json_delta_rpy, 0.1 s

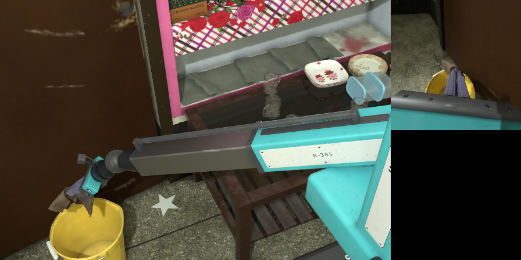R 715 758 476, 39 63 -67, 85 -53 0, 3. Camera -410 655 1707, 69 -22 -69, -37 -93 -7

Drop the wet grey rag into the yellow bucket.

{"arm": {"grip": 0.00}}
